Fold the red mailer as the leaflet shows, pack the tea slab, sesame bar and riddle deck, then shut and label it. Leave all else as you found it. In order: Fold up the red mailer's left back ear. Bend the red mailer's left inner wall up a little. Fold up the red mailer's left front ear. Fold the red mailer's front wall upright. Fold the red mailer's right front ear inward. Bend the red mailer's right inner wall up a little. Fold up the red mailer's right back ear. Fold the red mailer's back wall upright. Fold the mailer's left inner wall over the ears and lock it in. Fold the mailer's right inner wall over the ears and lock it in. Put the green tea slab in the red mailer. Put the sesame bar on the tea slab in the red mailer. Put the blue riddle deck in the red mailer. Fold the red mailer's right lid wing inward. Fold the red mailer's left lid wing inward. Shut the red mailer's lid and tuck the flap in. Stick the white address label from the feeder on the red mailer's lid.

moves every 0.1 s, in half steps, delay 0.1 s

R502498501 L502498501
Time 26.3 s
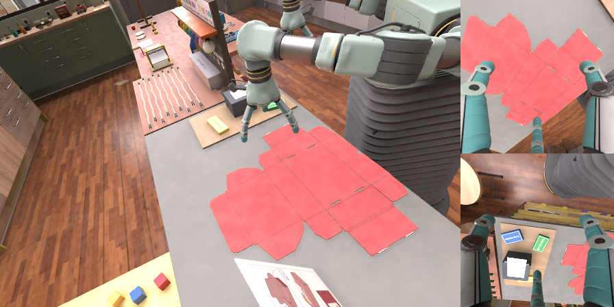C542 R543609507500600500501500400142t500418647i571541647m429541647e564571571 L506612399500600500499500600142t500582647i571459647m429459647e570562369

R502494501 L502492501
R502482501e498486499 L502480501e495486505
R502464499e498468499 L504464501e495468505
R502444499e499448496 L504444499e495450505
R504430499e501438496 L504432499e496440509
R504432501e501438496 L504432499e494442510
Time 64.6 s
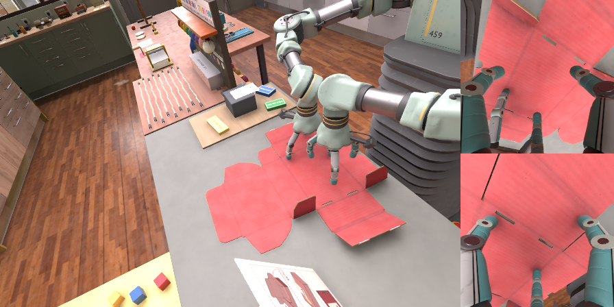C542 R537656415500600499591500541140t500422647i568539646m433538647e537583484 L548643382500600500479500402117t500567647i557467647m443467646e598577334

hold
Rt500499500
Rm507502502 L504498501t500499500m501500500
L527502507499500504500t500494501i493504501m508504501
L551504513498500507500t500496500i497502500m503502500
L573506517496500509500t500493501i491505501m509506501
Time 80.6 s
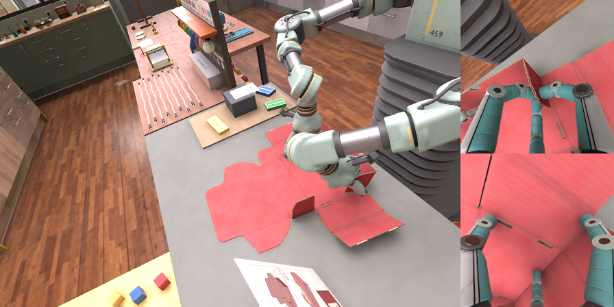C542 R536656416499600499595501530142t500422647i570540646m431539646e537584485 L558647364556581519531500405001t500511631i506496630m494496630e592580345

Rm511498504 L528494505486502541500
Ri474486506m512498504 L531494506487502543500t500489492i486508488m513508488
L529496507488500541500t500499499i498501499m502501499
Ri474486506 L524498506490500534500t500501500i501500500m499500500
Rt500503500 L520500505493500527500t500502500i501500500m499499500
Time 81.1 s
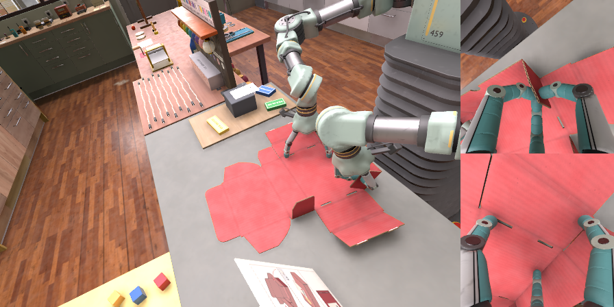C542 R536656416500600499595501530141t500422647i568539646m431539647e537583484 L563645365533594510530500405001t500511630i506495630m494495630e603578328

Rm512498503 L518500505493500521500m499500500
Ri475487505 L518500505495500518500t500502500i501499500m498499500
Rt500503501m512497503 L518498505495500518500t500506500i506497500m494497500
L521498507495500518500t500506501i507496501m493496501
Ri476487505 L519488507496500516500t500507501i509496501m492496502
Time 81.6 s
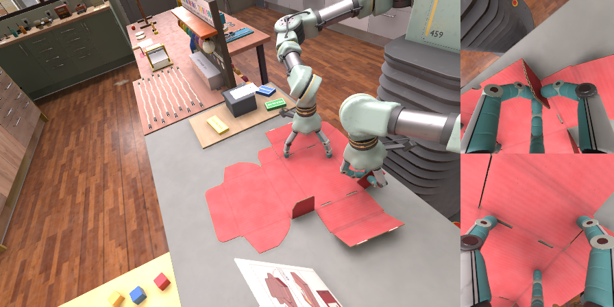C542 R536656415500600500595500530140t500422646i567539647m432540646e537583484 L566645366519598506531500405011t500517631i510494631m490494630e610579321

Rt500504501 L518474505497500511500t500503501i506497501m494497502
Rm513496503 L516456504498502509500t500504501i506497501m493497501
Ri477488505 L516446504498504507500
Rt500504502 L519448507496508509500t500505501i506497501m494497501
L520458513495516514500t500504500
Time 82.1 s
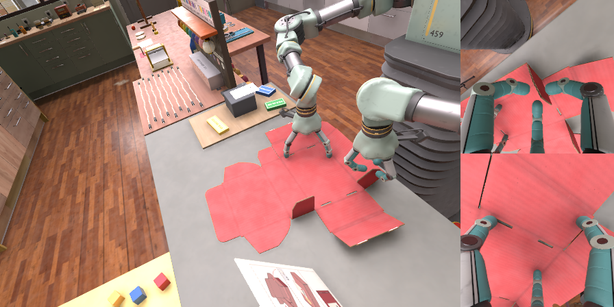C542 R536656415500600500595500530140t500422646i566538647m432540646e537583484 L570639367511599503529500404029t500523632i519489632m480489632e614576317

Ri478488505 L522470519493522521500t500505500i505497500m495497500
L520480521492526523500
Rm513496504 L521488523490528523500t500505500i505497500m495497500
Ri479489505m512495504 L519494524489528522500t500504500
L516498529487528522500t500504501i505497503m495497503e493484504
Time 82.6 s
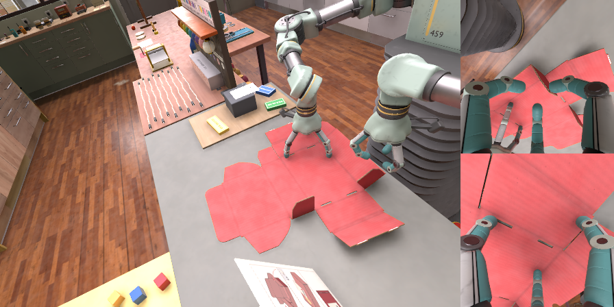C542 R536656415500600500595500530139t500422647i566538647m433540646e537583484 L574634370497600497514498401044t500530632i526485633m474485632e616572315

L513500532487528522500t500504503
L510502539487528522500t500504505i505497506m495497506
Ri480489505 L506504544489528522500t500504505
L502508551491526519500t500504505i505497506m496497506
Rt500505502 L494510555491524519500t500504504
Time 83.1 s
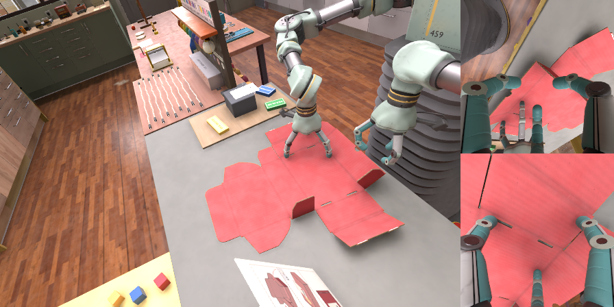C542 R536656415500600500595500530139t500422647i566538647m433539647e537583484 L576634377480598491496490401058t500536638i533481639m467481639e613569317

Ri481490505 L492512556492522517500t500504504i504498505m496498505
L489514557492520515500t500504504i502499504m497499504
Rt500505501 L491512550495518512500t500502503m498499503
Rm512494504 Lt500502502
Ri482490504
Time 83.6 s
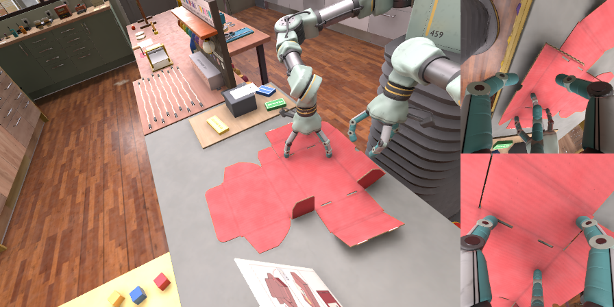C542 R536656415500600500595500530139t500422647i566539647m433540647e537583484 L574636388468594489483483403069t500542644i537479645m462479645e605570326

L499500504t500501501
hold
Ri483490504m511494504
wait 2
Ri484491504m511493503 L498500501
hold
L496500501
hold
Ri485491504 L498500501
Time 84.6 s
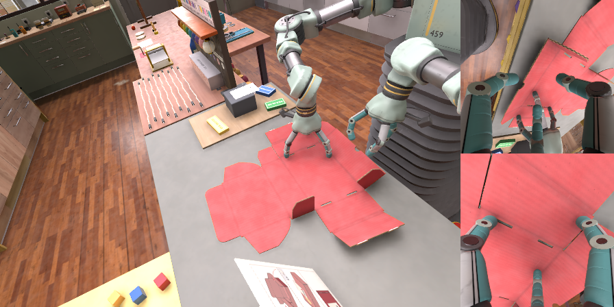C542 R536656415500600500595500530139t500422646i566538647m433539647e537583484 L573637389467594490482483403070t500543645i537479645m463479645e604570327

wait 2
Rt500505502i486492504 L493532498t500502501i502499501m498499501
L484562496t500504501i504498501m497498501
Rm511493503 L476584494t500504501i504498501m497498501
L467580492499500498500
Ri487492503 L458552489501500496500t500503500i502498500m498499500e502532501
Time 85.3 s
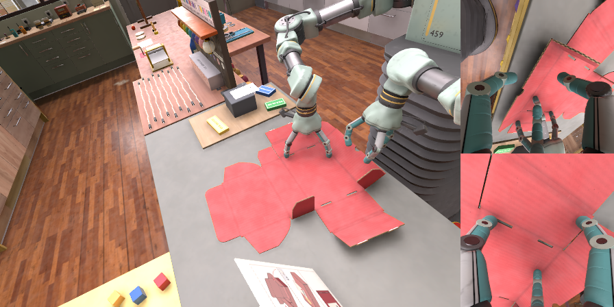C542 R536656415500600500595500530139t500422647i566538647m433539647e537583484 L572644388467594490482483403076t500546646i540477646m460477646e604576327

L453520486502500493500t500504500i503498500m496498500
Ri487493503 L453492486504500491500t500504500i504498500m496498500
Rm510492504 L455476487505500486500t500503500i503498500
Ri488493504 L459470488506500484500t500504500i504498500m496498500
L464470489505500482500i503498500m497498500
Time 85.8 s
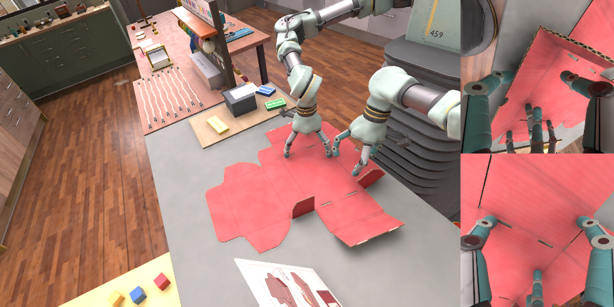C542 R536656415500600500595500530139t500422647i566538646m433539646e537583484 L563649386472596491481485403085t500551647i544475646m456475646e604579327

L466474490504500484500t500504500i504498500m496497500
L466478490505500486500t500504500i503498500m497498500
L466482490505500486500t500504500i504498500m496498500
Rt500506501i489493504 L468484490505500486500t500504500i503498500m496498500
L469486492503500487500t500504500i503499500m496498500
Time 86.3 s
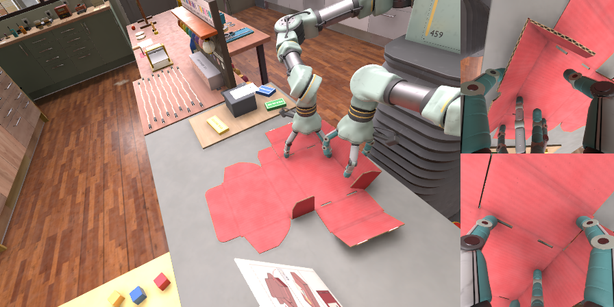C542 R536656415500600500595500530139t500422647i566538647m433539647e537583484 L557645384483598495480491403099t500557647i552470646m451472646e603575328

L471488493503500489500t500504500i501499500m497498500
Ri489493504 L471490493504500491500t500504500i501500500m497498500
Rm509491503 L473492493506500490500t500504500m496498500
Rt500505502i489493504 L474496495505500488500t500503500i500500501m496498500
L474498495503500487500t500503500m496498500
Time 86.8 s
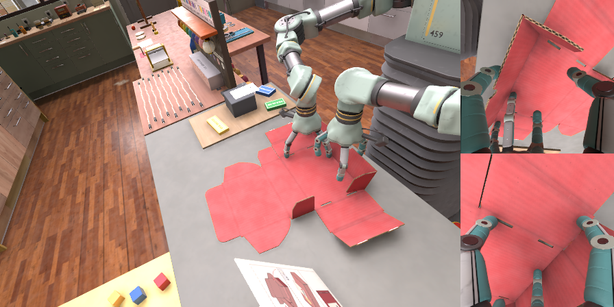C542 R536656415500600500595500530139t500422646i567539647m433539647e537583484 L552643382490599497479495402112t500563647i559466646m446469647e601574330

Ri490494504 L474502497503500487500t500503500i498501501m497498500
L475504499503500487500i496502501
L481504499i494502501
Rm508492503
Li492503502
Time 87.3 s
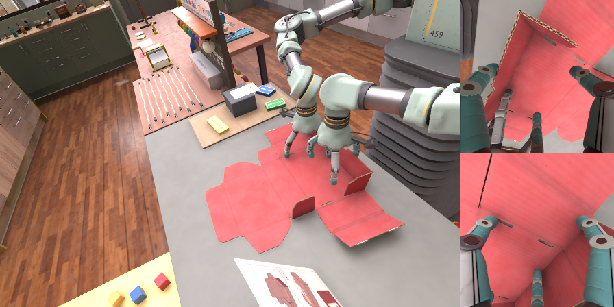C542 R536656415500600500595500530139t500422647i567538647m433539647e537583484 L547643381499600500479499402121t500567647i563465646m442467647e598574334

Li491503502
Li490503502
Rt500504502 Li489503502
Ri491495503 Li489503501
Rt500504501m507492503 Li489503501
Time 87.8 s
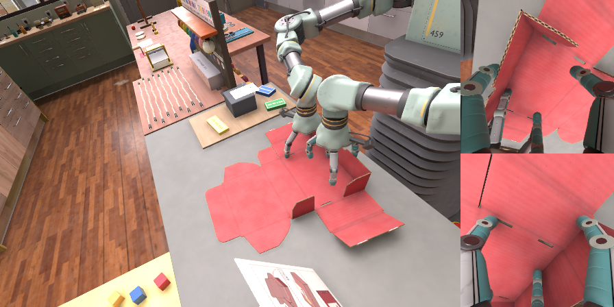C542 R536656415500600500595500530139t500422647i567538647m433539647e537583484 L547643381499600500479500402120t500567647i561466646m442467647e598574334

R502536508498498501500 Li489503501
hold
Ri492495503
hold
L498508501501500498500t500503500i493501502m497498500
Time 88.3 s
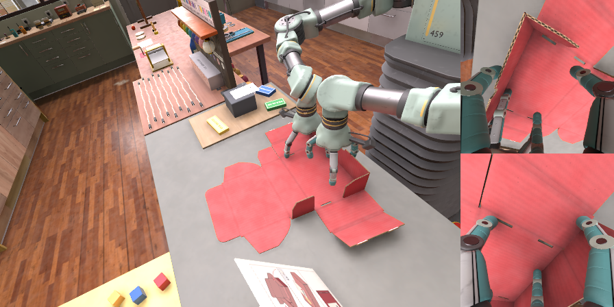C542 R536656415500600500595500531139t500422647i566539647m433539647e537583484 L547643381499600500478500402118t500567647i558467646m442467647e598574334

L498522501501500496500i494501502
Ri493495502 L498536501502498493500t500505500i497499502m495497500
L498546501502498491500i498500502m497498500
L498548499502500491500t500504500i500500502m497498500
Rm507492502 L498548499502500491500i499501501
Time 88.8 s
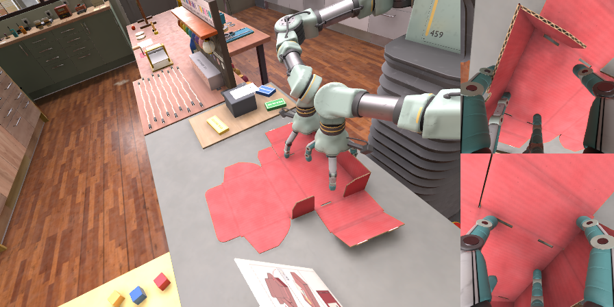C542 R536656415500600500595500531139t500422647i566539647m433539647e537583484 L547648381503600501479502402128t500572647i561463647m437464647e597577336

Ri494495503 L498546499i499501501
Rt500503501 L498544501501500496500i498502501
Ri494496503 L498542501
L498542501499500498500i498502501
Rm506493503 L499540498499500498500i498503501
